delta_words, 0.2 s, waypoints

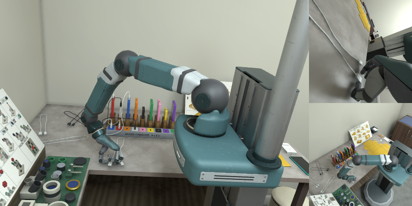R -135 706 982, -1 92 -39, 99 -6 -16, 14, tips 17 26 106, 17 68 107, 6 43 74. Base. Camera 707, 4 37 93, 100 -10 0

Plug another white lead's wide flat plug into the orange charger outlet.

R down 3 tipaway 0 open 1t500500500i499500500m500500500 B500500500
